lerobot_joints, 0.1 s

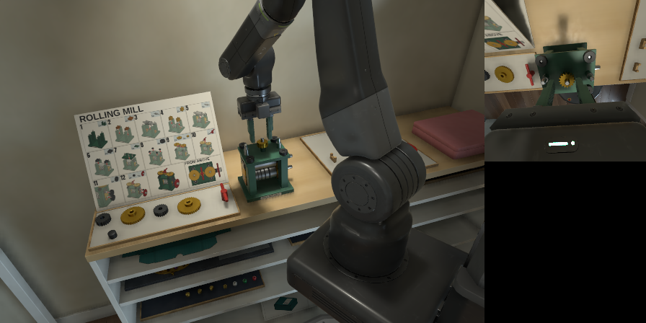R joints 6 28 103 0 49 24, 446 -108 185, 0 0 -100, -50 -87 0, 40. Torso joints 478. Camera -110 457 629, 63 -55 -55, -70 -71 -9
{"j1.pos": 6.1, "j2.pos": 27.5, "j3.pos": 103.4, "j4.pos": -0.1, "j5.pos": 48.8, "j6.pos": 24.0, "grip.pos": 36, "t1.pos": 478.0}

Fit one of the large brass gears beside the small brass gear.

{"j1.pos": 2.2, "j2.pos": 25.8, "j3.pos": 101.2, "j4.pos": -0.1, "j5.pos": 52.9, "j6.pos": 27.9, "grip.pos": 36, "t1.pos": 477.9}
